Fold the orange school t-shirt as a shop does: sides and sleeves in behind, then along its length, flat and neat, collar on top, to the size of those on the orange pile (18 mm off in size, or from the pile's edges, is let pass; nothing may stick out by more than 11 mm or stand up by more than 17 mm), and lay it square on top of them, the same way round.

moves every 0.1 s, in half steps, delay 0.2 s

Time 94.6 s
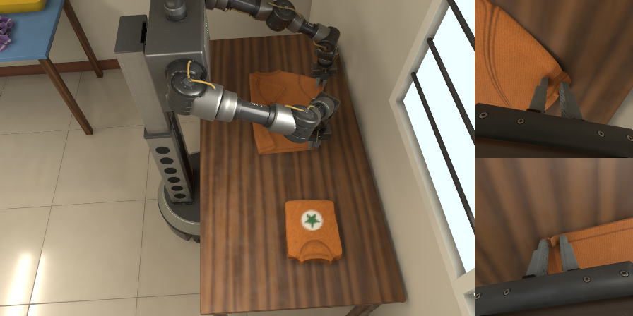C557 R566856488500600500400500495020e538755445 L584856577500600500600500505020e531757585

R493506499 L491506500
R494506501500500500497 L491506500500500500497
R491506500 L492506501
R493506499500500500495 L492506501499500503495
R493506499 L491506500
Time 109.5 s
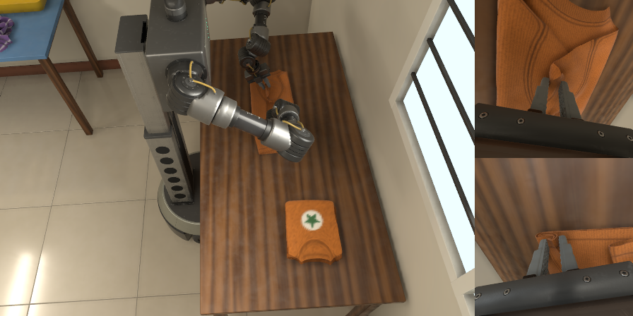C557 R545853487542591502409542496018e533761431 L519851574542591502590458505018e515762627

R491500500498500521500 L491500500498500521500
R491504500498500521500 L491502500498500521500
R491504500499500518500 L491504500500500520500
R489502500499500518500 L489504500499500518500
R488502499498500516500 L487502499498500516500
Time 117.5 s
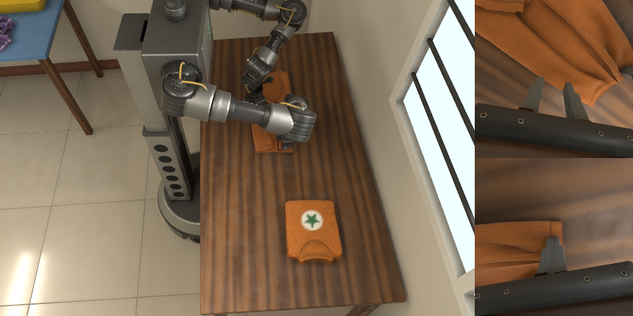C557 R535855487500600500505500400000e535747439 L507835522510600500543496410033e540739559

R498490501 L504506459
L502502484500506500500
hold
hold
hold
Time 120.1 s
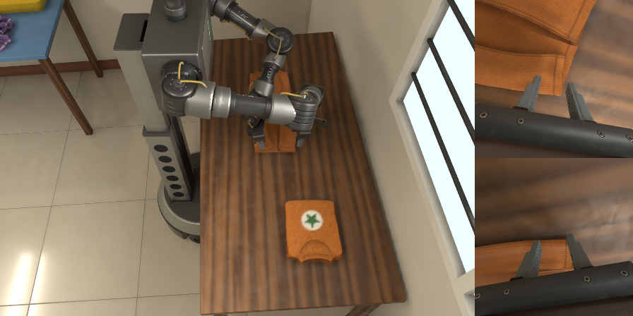C557 R550848492493600499505500400042e537741447 L510848490516599500506499400042e527750535

R483508501 L494508507
R480510500501500502500 L492510506501500497500
R480512500501500502500 L492510506
R482512499499500503500 L494512505499500498500
R485514500499500503500 L496514506499500498500
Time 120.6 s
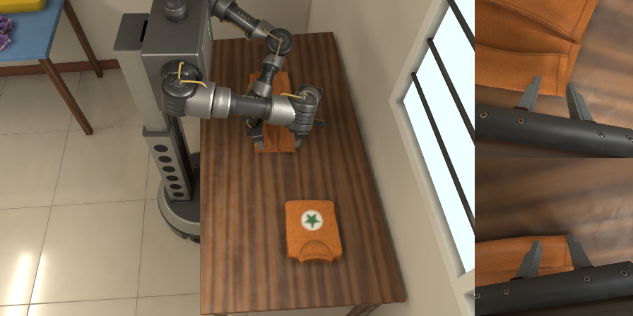C557 R546850492492600499505500400042e537743446 L509849491517599501505500400042e526752534

R487516501 L496516506e494524507
R492516501 L495516504501500497500e493530510
R494514501501500502500 L497516503e493528508
R496512500 L498514501
R497512499 L500510500
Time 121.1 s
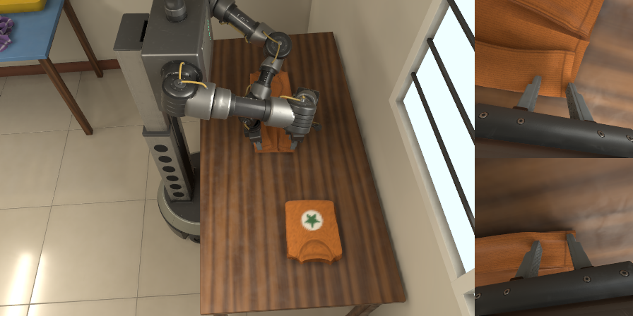C557 R543854492490600499505499400042e536746447 L507853492519598501505500400042e525757535

L500506500
hold
hold
R498504501500500500495 L498502501500500500495
R499504503500500500490 L499502503500500500490
hold
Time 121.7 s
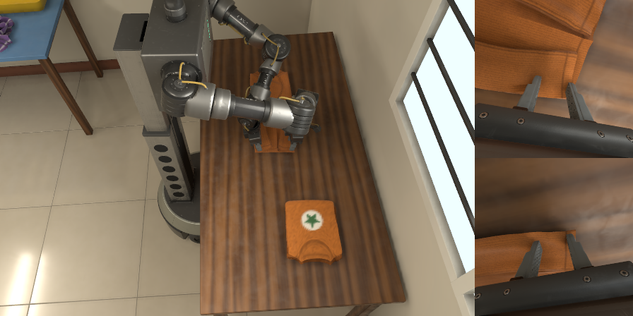C557 R542855492490599499505500400042e535748447 L507855492519598501505500400042e524759536

R498502505500500500493 L500502504500500500496
R498502505 L501502506
R498502505500500500495 L501502506500500500495
R499502507 L501502506
R499502507501500502496 L501502506500500500496
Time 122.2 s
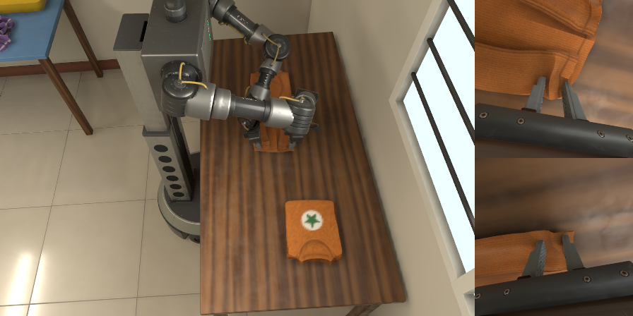C557 R542856493490600499505500400028e535748447 L507855493520598501505500400028e524759537

L501502508
R500502504498500501495 L501502506501500502495
R499502507 L501502506
R499504507500500500496 L501502506500500500496
R499502507 L501502506
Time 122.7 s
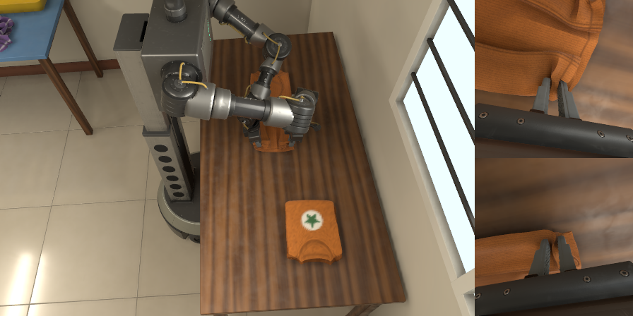C557 R542856494489599499505500400015e535748449 L507855494519598501505500400015e525759538

R500502504500500500497 L501502506500500500497
R501504506 L501502506
R499502507500500500495 L501502506500500500495
R499502507 L500502509
R499504507
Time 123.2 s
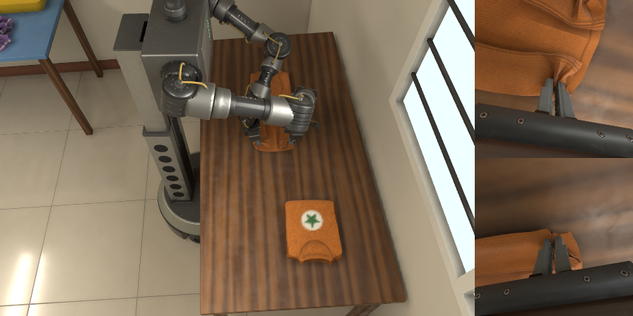C557 R542856495490599499505499400006e535748450 L507855496519598501505500400006e525759539

L500502504
R499502503
hold
L501502502
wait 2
R501490502 L502490504
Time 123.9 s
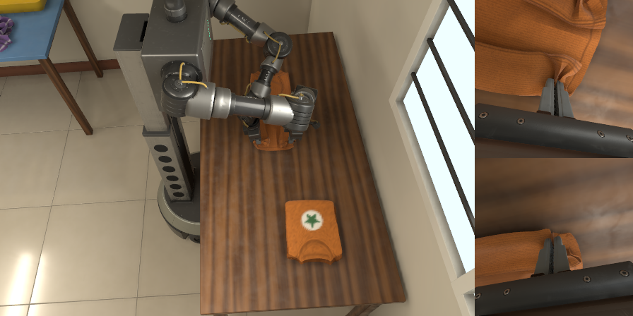C557 R542856496490599499505499400004e535748451 L507855497519598500505499400003e526759540

R502478504e505478498 L502478505
R503470507502500499500 L501470506498500501500
R504468509 L501468506
R502464510 L500466509499500503500
R503462512503500501500 L500464511
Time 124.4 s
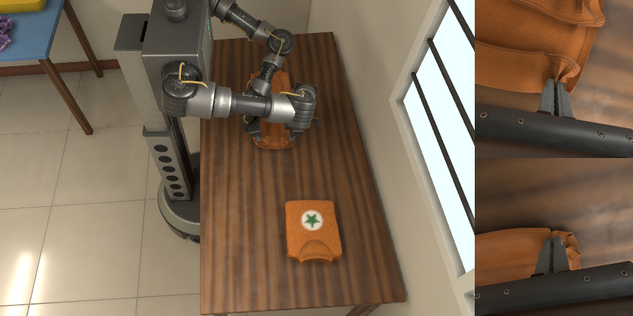C557 R542851497490600500505500400004e536745451 L507851498519598500505499400003e527757541

R505460515 L500460515498500501500e518458505
R506458519 L499458518498500501500e518448501
R504456523502500499500 L501458522499500503500e519448507
R503456527 L501458526499500503500e520446511
R505456531502500499500 L500458529e520442511
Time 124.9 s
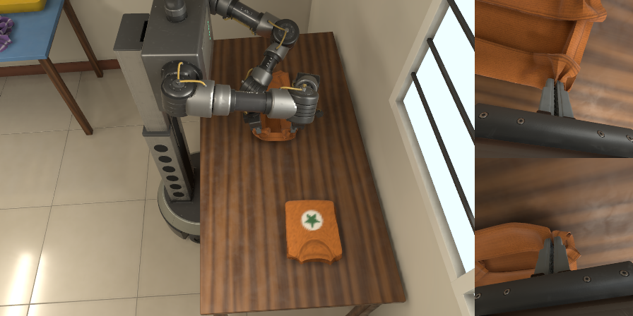C557 R544840501490599501505502400004e538738451 L507840502518598498505497400003e532748542

R504458533502500499500 L499458533499502503500e516450517
R504458538 L498458536497502503500e518458529
R504460542502500499500 L499460538497500503500
R504462544 L499462542e518454529
R503464547503500501500 L500464544499500503500e514444527
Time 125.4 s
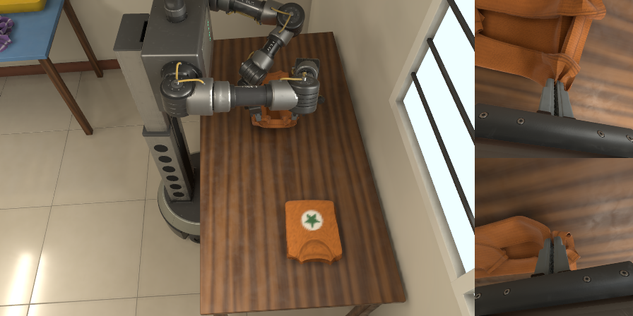C557 R545829510491600503505503400004e539731456 L507829510516599496504495400003e537734547

R503468545 L498468545e511450526
R501472546502500499500 L498472545
R496476545 L497476543
R497478547 L497480543
R499480547 L497484543
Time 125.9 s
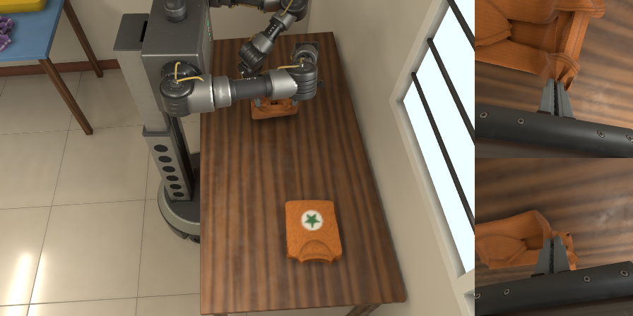C557 R545820522491599504505505400004e538726465 L507820522514599495504495400003e540722555

R497484543 L497484543
R497488538 L497488538
R498490534 L498490534
R499494531 L498492529
R499496527 L498494525
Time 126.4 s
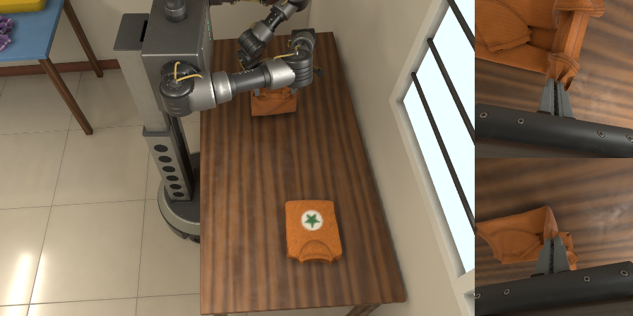C557 R544816534491599504505505400004e536723476 L506816533514599495505494400003e542718563

R498498516 L498498516
L500500504
hold
hold
hold
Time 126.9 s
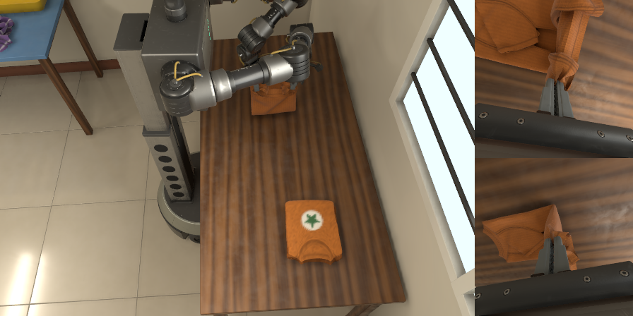C557 R544815539491600504505505400004e534723481 L506815538514599495505495400003e543718567

hold
hold
hold
R501498497
B500500502
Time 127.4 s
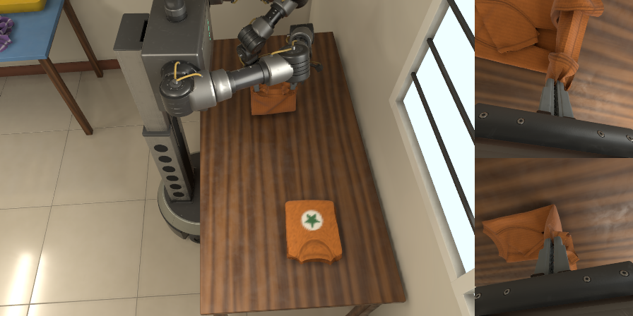C557 R544815539491599504505505400004e534723481 L506815537514599495504495400003e543718567

R501500497 L501500497 B500500503
R501500497500502500500 L501500497500502500500 B500500505
R500500496 L501500497 B500500506
R499500494 L500498496 B500500507
R501500493500502500500 L499498494498502501500 B500500508
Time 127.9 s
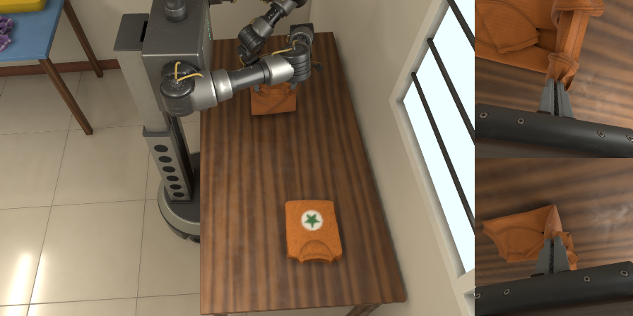C557 R544815539491599504505505400004e534723481 L506815538514599496505495400003e542718568

R502500490 L501500493500504500500 B500500510
R503500488500504500500 L503500492500504500500 B500500511
R504500485 L502500490500504500500 B500500512
R503500483502504499500 L501500488500504500500 B500500513
R504498480502506499500 L502500486500504500500 B500500514
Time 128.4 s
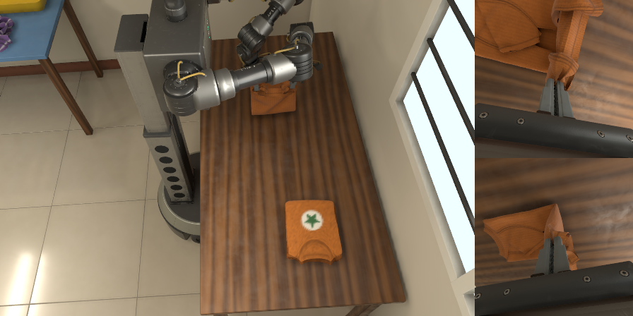C557 R544815540491599504506505400004e536723483 L506815539514599495506495400003e540718571

R504498479500506500500 L504500485500506500500 B500500515
R505500478500506500500 L504500485500506500500 B500500516
R505500476500506500500 L504500485500506500500 B500500517
R506500473500506500500 L506500484498506501500 B500500518
R506500473500506500500 L505500482498506501500 B500500519
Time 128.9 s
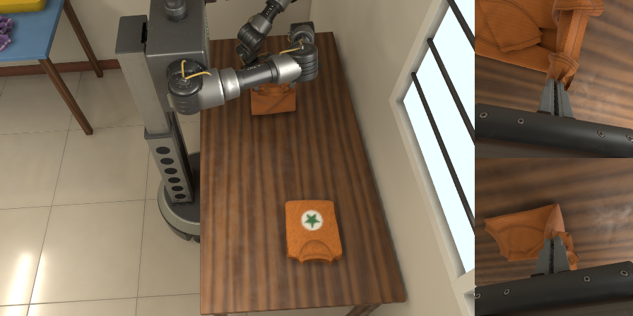C557 R544815541491599505507505400004e540723482 L506815539514599496507495400003e537718576

R505500472500506500500 L504498480500506500500 B500500519
R506500469500508500500 L505498478500508500500 B500500520
R508500468500508500500e510496469 L505500478500508500500 B500500521
R508500468500508500500e511492471 L505500478500508500500 B500500522
R508498468500508500500 L506500480500508500500 B500500522
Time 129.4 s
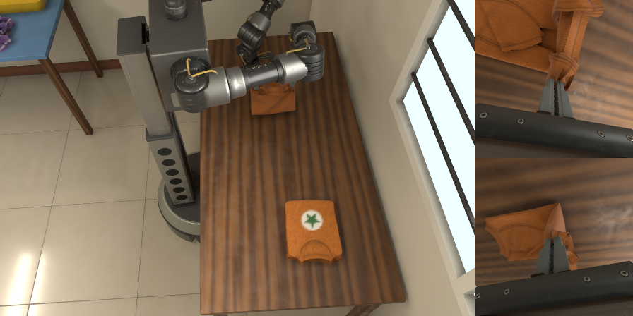C557 R544815542491599504508505400004e545723482 L506815540514599496508495400003e533718581

R507498466500508500500 L505500478500508500500 B500500523
R508500464500508500500 L506500475499510498500 B500500524
R507500462500508500500 L508500474499510498500 B500500524
R509500461500510500500 L508500474500508500500 B500500524
R509500461500510500500 L506500475498510501500e501494482 B500500524
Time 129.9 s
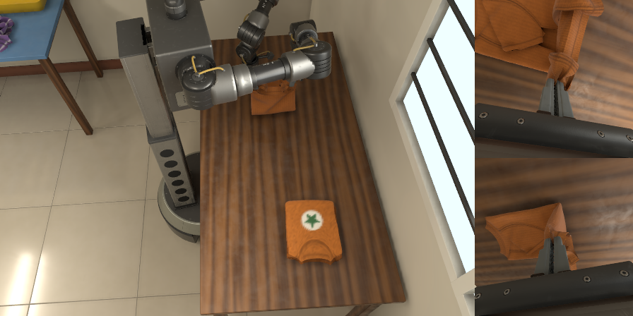C557 R543815543491600504509505401004e551723484 L505815540515599496508495400003e527718586

R509500461500510500500 L506498473498510501500e501494482 B500500525
R508500464500510500500 L508498474500510500500 B500500525
R507500462500510500500 L508500474500510500500 B500500525
R509500461500510500500 L507500473500510500500 B500500525
R511500460500510500500 L507500473500510500500 B500500524
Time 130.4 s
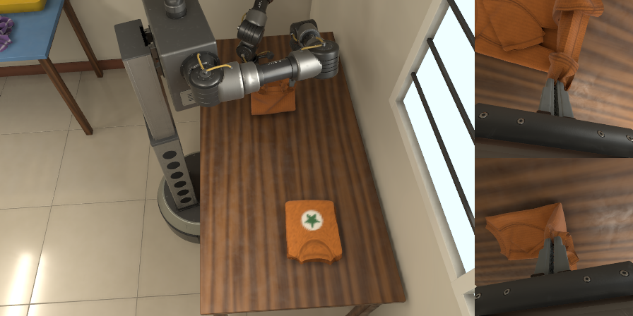C557 R543815543491600504509505401004e557723484 L505815541514599496508495400003e520718591

R508498459500510500500 L507500473500510500500 B500500525
R508498459500510500500 L507500473500510500500 B500500525
R509500461500510500500 L508500474500510500500 B500500525
R509500461498510501500 L508498474500510500500 B500500524
R509500461498508501500 L507498473497510499500 B500500523
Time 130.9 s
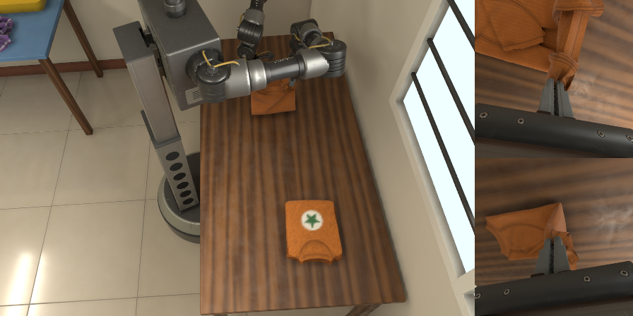C557 R543815543491600504509505401004e563723486 L505815540514599496508495400003e513718594

R509500461500508500500 L507500473499510498500 B500500523
R509500461500510500500 L506500475500510500500 B500500523
R509500461500510500500 L506500475500510500500 B500500523
R508500464500510500500 L507500477500508500500 B500500522
R506500464500508500500 L507500477500508500500 B500500521
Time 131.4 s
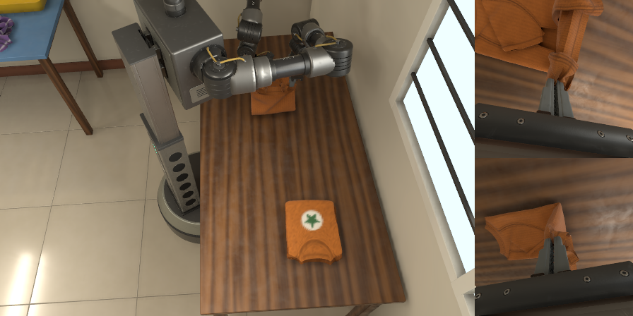C557 R543815543491600504509505400004e568724487 L505815540514599496508494400003e507719596

R509498465500508500500 L507498477500508500500 B500500520
R509498465500508500500e507494466 L507498477500508500500 B500500519
R508500468500508500500e506494469 L507500477500508500500 B500500518
R506500469500508500500 L505500478500508500500 B500500518
R506500469500508500500 L504500480500508500500 B500500517
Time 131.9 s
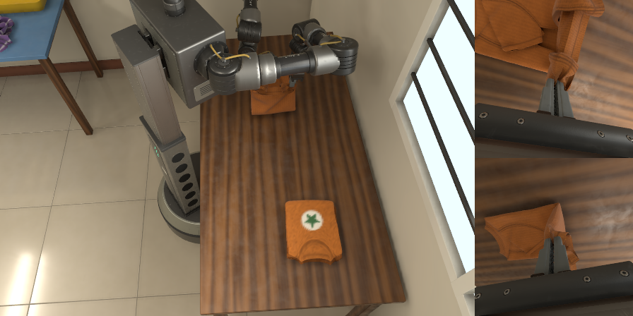C557 R544815542491600504508505400004e572724488 L506815540514599496508495400003e502719597

R507500471500508500500 L505500482500508500500 B500500516
R506500473500506500500 L505500482500508500500 B500500514
R505500476500506500500 L505498482500506500500 B500500513
R505500476500506500500 L505498482498506501500 B500500512
R505500478500506500500 L504500485 B500500512
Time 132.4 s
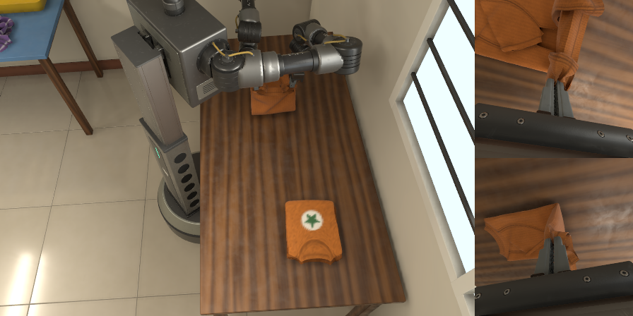C557 R544815541491599504507505400004e575723489 L506815539514599496507495400003e497719597

R504500480 L503500488500504500500 B500500511
R503500481500504500500 L501500488499506498500 B500500509
R503498483500504500500 L502500490e503510497 B500500507
R504498485500504500500 L502500490500504500500e501514497 B500500506
R503500488500504500500 L502500490e503512497 B500500506
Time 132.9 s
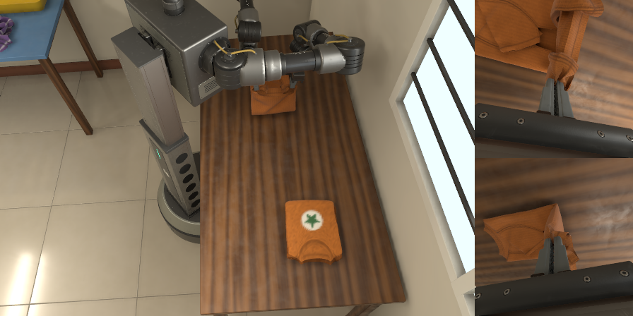C557 R544815541491599504507505400004e577724489 L506815539514599495506494400003e495720597

R501500488 L501500493500502500500e500510496 B500500504
R500500491500502500500 L502500495500502500500e500508496 B500500503
R501500493 L502500495e501504497
R500500496500502500500 L500500496500502500500e500506496
R500498496 L500498496e501500497
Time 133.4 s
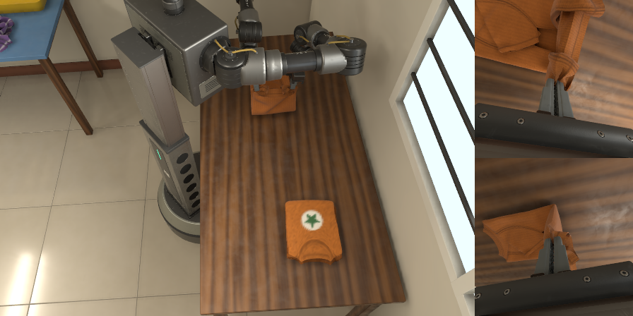C557 R544815539491599504506505400004e578724488 L506815538514599495505494400003e493723597

L499500498500502500500
hold
hold
hold
hold
hold
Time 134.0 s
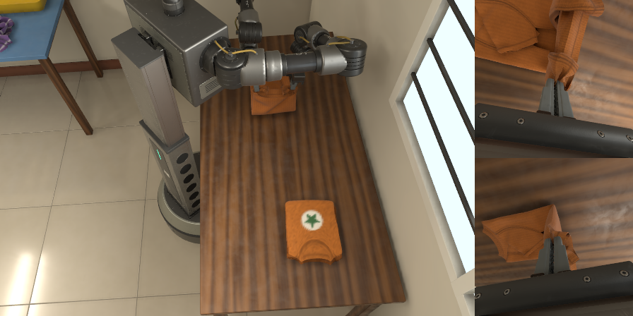C557 R544815539491599504505505400004e579724487 L506815537514599495504495400003e493723596

R500498511 L500498509
R498496521499500498500 L498496521
R498496529497500499500 L498496529497500499500
R498498534497500499500 L498498534
R498500536497500497500 L497498537497500499500
R498500536 L499500538
